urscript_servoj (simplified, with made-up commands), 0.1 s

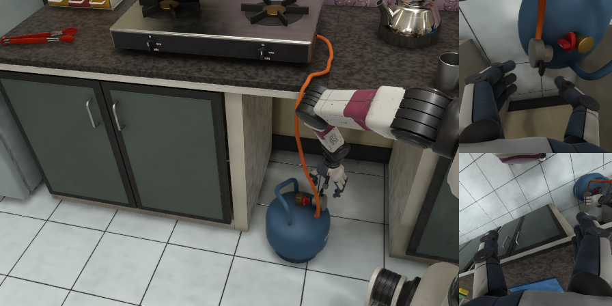R joints 170 6 82 108 -49 -75 4, 455 69 933, 0 0 -100, 0 100 0, 126, tips 0 -75 145, 23 74 147, 0 74 147, -23 74 147. L joints 78 58 79 64 -110 -27 -56, 537 543 337, 13 11 -99, -17 98 9, 65, tips 0 42 145, 23 -41 147, 0 -40 146, -23 -41 147. Torso joints 20. Camera -555 130 1527, 59 46 -66, 58 -81 -6
right: servoj([2.9633, 0.0973, 1.4292, 1.8889, -0.8540, -1.3172, 0.0734])
right: rq_move(0)
right: set_thumb([0.000, -0.075, 0.145])
right: set_index([0.023, 0.074, 0.147])
right: set_middle([0.000, 0.074, 0.147])
right: set_ring([-0.023, 0.074, 0.147])
left: servoj([1.3688, 1.0155, 1.3812, 1.1192, -1.9143, -0.4737, -0.9714])
left: rq_move(123)
left: set_thumb([0.000, 0.042, 0.145])
left: set_index([0.023, -0.041, 0.147])
left: set_middle([0.000, -0.040, 0.146])
left: set_ring([-0.023, -0.041, 0.147])
set_torso([0.020])

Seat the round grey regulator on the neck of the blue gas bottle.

left: servoj([1.3610, 1.0023, 1.3783, 1.0941, -1.8956, -0.4615, -0.9901])
left: set_middle([0.000, -0.041, 0.146])
